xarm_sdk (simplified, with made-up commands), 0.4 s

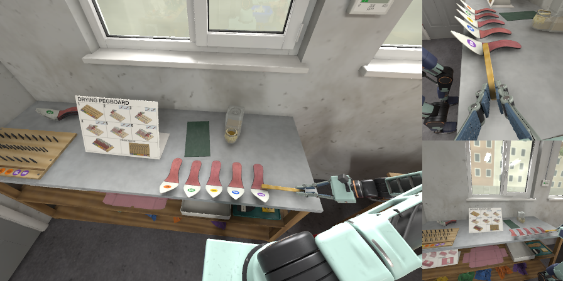R 376 -225 29, 17 78 -61, 97 -2 24, 13. Base. Head 6 49. Camera -2 143 758, 66 7 -75, 10 -99 0
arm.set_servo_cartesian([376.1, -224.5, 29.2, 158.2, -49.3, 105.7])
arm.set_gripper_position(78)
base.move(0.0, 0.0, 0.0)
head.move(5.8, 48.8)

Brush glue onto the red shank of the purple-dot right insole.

arm.set_servo_cartesian([377.8, -176.0, 30.9, 158.1, -49.3, 105.7])
arm.set_gripper_position(57)
base.move(0.0, 0.1, 0.0)
head.move(5.6, 48.7)
